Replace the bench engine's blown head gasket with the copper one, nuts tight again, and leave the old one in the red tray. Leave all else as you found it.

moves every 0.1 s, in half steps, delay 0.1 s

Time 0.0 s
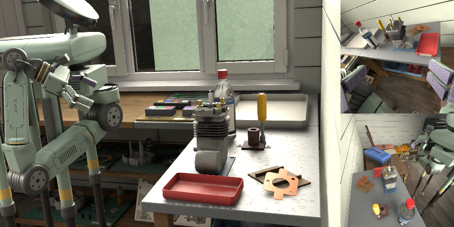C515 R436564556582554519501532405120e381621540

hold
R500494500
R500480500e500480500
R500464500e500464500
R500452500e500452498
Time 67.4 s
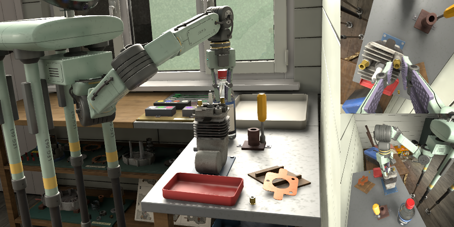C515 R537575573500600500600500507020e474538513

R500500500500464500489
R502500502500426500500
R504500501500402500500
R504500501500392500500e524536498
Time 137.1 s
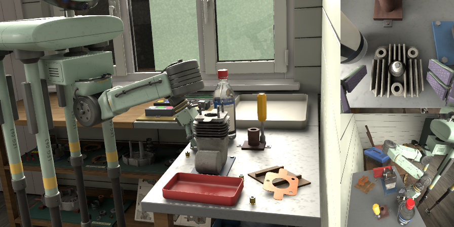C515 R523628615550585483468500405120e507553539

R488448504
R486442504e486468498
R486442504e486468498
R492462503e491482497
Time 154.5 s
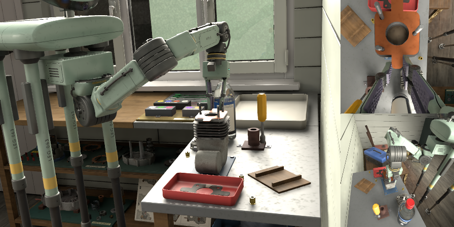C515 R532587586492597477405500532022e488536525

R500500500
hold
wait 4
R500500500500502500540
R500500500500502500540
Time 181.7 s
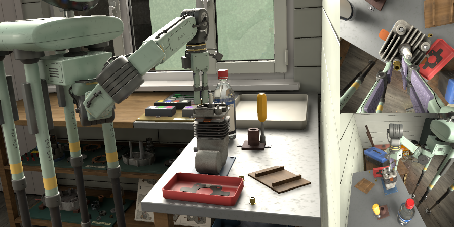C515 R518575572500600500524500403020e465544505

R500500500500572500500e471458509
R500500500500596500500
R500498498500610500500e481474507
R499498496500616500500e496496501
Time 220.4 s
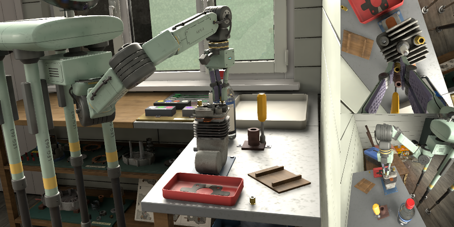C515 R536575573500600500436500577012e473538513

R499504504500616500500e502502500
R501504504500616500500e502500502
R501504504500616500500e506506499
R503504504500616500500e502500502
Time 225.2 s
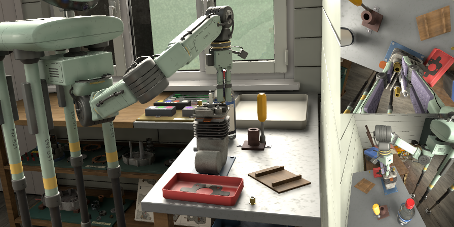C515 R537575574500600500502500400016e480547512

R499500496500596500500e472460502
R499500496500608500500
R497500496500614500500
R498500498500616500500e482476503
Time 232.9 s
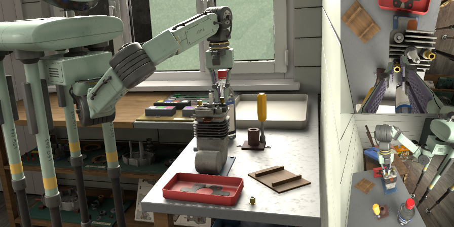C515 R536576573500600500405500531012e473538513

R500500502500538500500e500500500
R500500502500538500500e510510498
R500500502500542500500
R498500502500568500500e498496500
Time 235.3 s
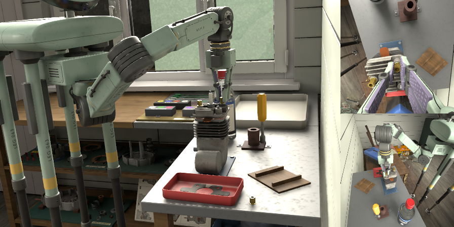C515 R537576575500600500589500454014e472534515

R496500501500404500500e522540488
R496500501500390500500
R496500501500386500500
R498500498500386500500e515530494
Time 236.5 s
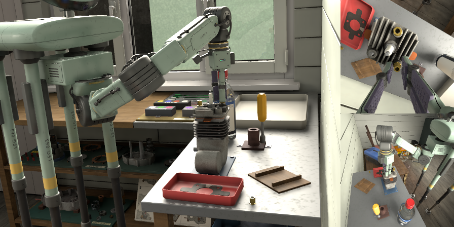C515 R536576574500600500477500597020e478546511

R502500498500384500500e500500500
R502500498500384500500e500498500
R504500497500386500500e502502500
R502500500500386500500e500498502
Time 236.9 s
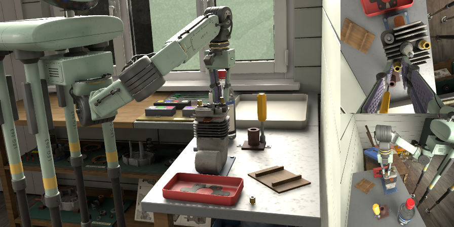C515 R536576573500600500412500547020e478546511

R504500501500384500500e502500502
R504500501500384498500e500498502
R502500502500384498500e500496502
R502500500500384500500e504502501
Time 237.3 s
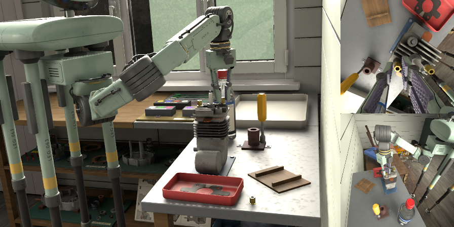C515 R537576573500600500405500468020e479546512

R502498502498386500500e504502501
R502500502500386500500e507506503
R501500504500386500500e500498502
R501500504500392500500e504504501
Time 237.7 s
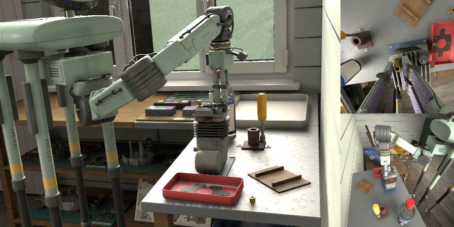C515 R537575574500600500461500408020e480546512

R500500502500430500500
R500500500500472500500
hold
R500500500
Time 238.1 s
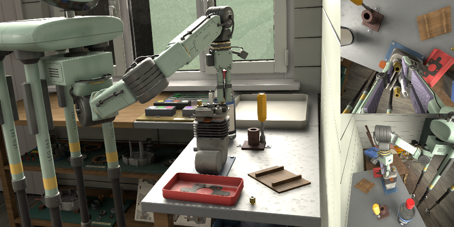C515 R537575574500600500512500401020e481548512

R500500500500508500489
R500500500500536500500e490484500
R500500498500570500500
R499500496500596500500e472460502
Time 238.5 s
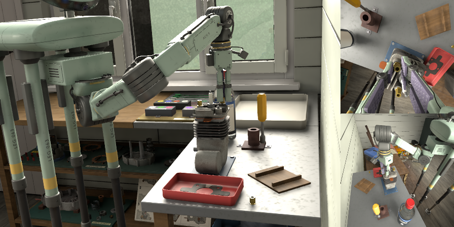C515 R537575574500600500502500400015e480546512

R499500496500608500500
R497500496500614500500
R498500498500614500500e484478502
R498500498500616500500e496496499
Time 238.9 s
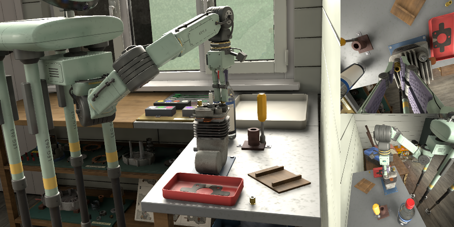C515 R537576573500600500434500425012e474539513

R498500498500616500500e496498499
R496500501500614500500e496498499
R496500501500610500500e504508497
R498500500500584500500
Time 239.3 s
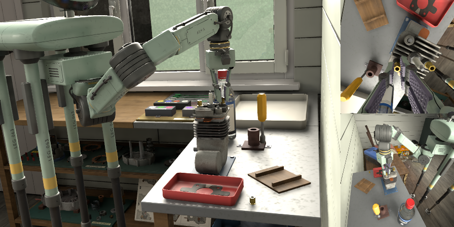C515 R536576573500600500400500509012e474538512

R498500500500558500500
R500500500500542500500
R500500500500538500500e502504500
R500500500500538500500e510516496
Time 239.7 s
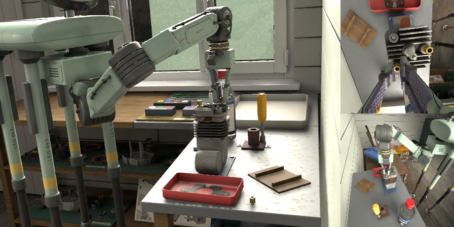C515 R536576573500600500411500546012e473537513

R500500500500544500500
R498500502500568500500e498496500
R498500502500598500500e498496500
R498500502500612500500e502502500
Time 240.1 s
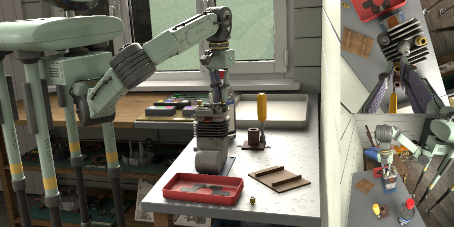C515 R536576573500600500433500574012e473538513

R501500504500614500500e502502500
R501500504502614500500e500500500
R501500504500616500500e500500500
R503500504500614500500e502502500
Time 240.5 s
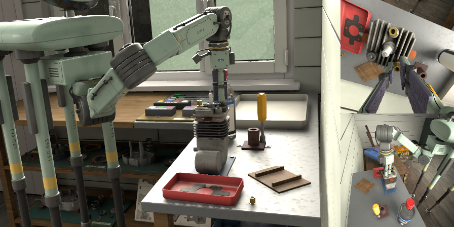C515 R536576574500600500509500600012e474538513

R502500502500616500500e498496502
R502500502500616498500e502500502
R504500501500614498500e506506499
R504500501500614500500e500498502
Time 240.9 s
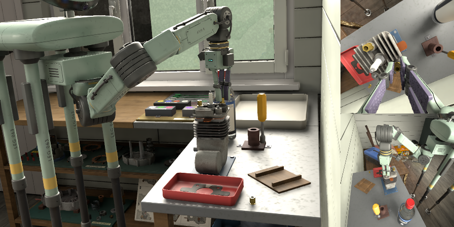C515 R536576575500600500580500560012e474537513

R504500501500614500500e496492503
R504500499500614498500e492488503
R504500499500608498500
R502500500500572500500
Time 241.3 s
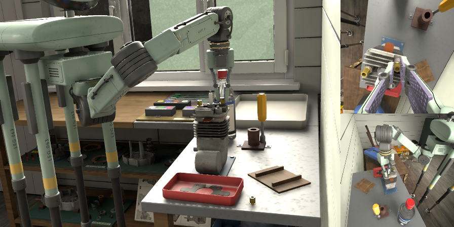C515 R537576575500600500598500482012e474536514

hold
R500500500500504500500
hold
R500500500500494500510
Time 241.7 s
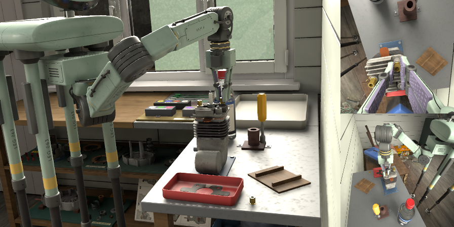C515 R537576575500600500588500452012e472533515

R500500500500464500507
R498500500500430500500
R496500501500404500500e522540488
R496500501500392500500
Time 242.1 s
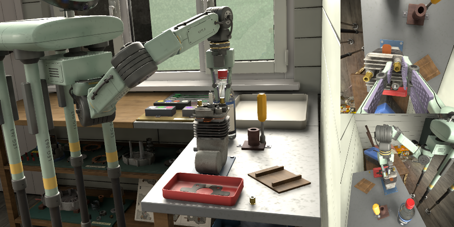C515 R537576575500600500599500484020e474537514

R496500501500384500500
R498502498500386500500e516528496
R498500498500386500500e506510499
R498498498498386500500e496494501
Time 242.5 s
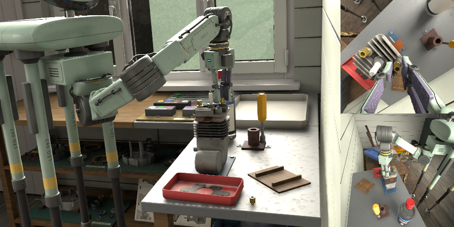C515 R536576575500600500578500562020e479546512

R498500498500386500500e500500500
R499500496500386500500e498502498
R499500496500384500500e498500498
R501500496500386500500e500502500
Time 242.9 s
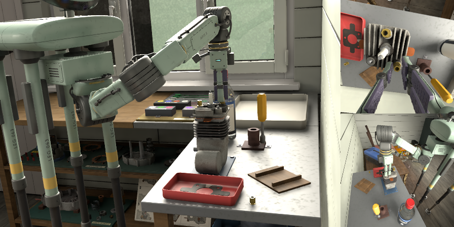C515 R536576574500600500507500600020e479546511

R502500498500386500500e498498500
R502500498500386500500e500500500
R502498498500386500500e500498500
R502500498500382500500e500498500
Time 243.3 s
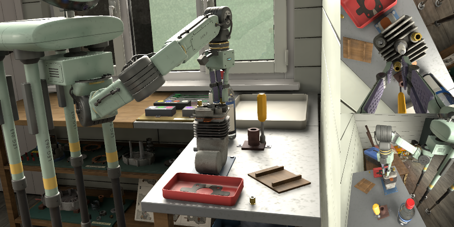C515 R536576573500600500431500572020e478546511

R504502497500386498500e502502500
R504500499500386498500e500500500
R502500502500384500500e502500502
R502500502498384500500e503496504
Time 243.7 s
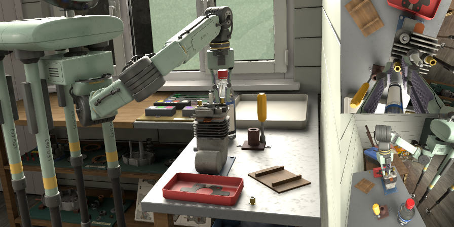C515 R537576573500600500400500498020e478546511

R504500501498382500500e500496502
R504498501500384500500e504504501
R502500502500386500500e504504501
R502500502500384500500e504506499
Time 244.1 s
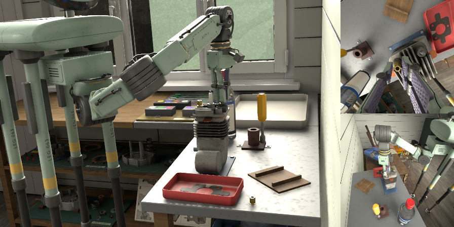C515 R537575574500600500435500424020e479546512

R500500502500386500500e498496500
R501500504500392500500e504504501
R500500502500430500500
hold
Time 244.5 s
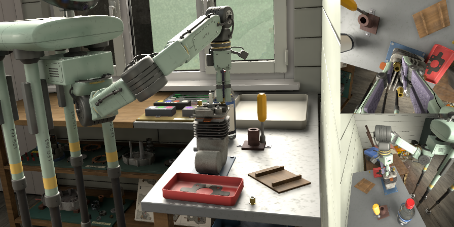C515 R537576574500600500507500400020e480546512

R500500500500496500500
hold
R500500500500506500488
R500500498500536500500e488482500
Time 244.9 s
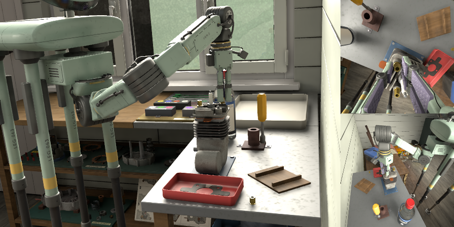C515 R537576574500600500512500401020e481548512

R500500498500572500500
R500498498500600500500e472458502
R497498496500612500500
R497498496500616500495
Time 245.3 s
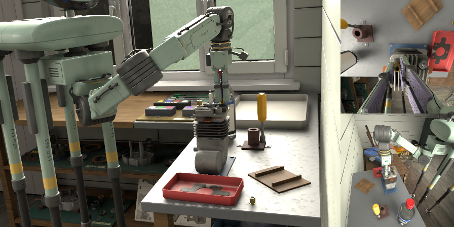C515 R537576574500600500459500409013e477542512

R498498498500616500500e484478504
R498498498500614500500e496496501
R496498499500616500500e496498501
R496498501500618500500e496498499
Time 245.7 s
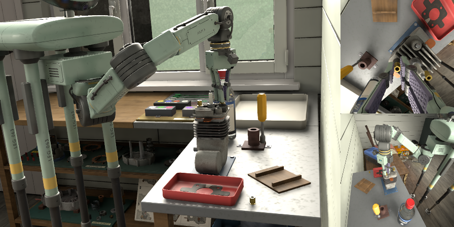C515 R537576573500600500405500468012e474538513

R496498501500618500500e502506498
R496498503500614500500e500500500
R498498502500616500500e498498500
R498498502500618500500e502504498
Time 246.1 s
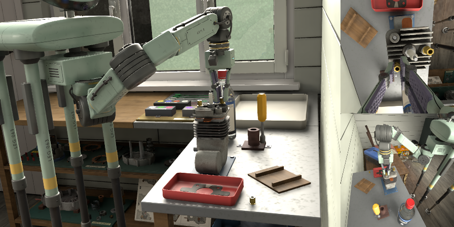C515 R536576573500600500413500550012e473538513

R498498502500616500500e500500500
R499498504500616500500e498498500
R501498504500610500500e498496500
R500498502500586500500e504504499
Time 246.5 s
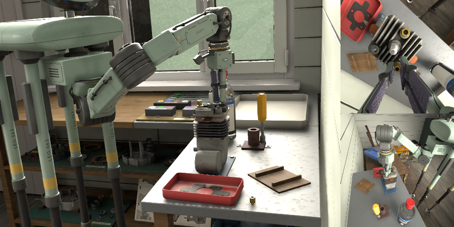C515 R536576574500600500479500598012e473538513

R500498502500556498500
R502498502500542498500
R502498502500538500500e502500500
R502498502500538500500e510514496
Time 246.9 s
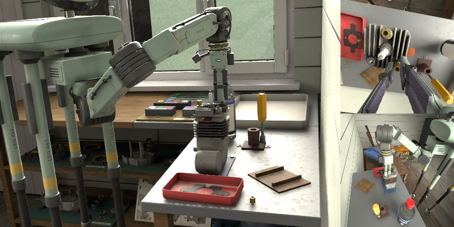C515 R536576574500600500520500598012e473537513

R502498502500542500500
R502498502500568498500e496496501
R502498502500590498500e494490503
R502498502500566498500
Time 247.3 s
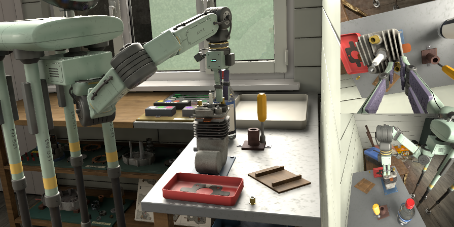C515 R536576575500600500558500582012e474538513

R502498500500528500500
hold
hold
R500498498500454500510
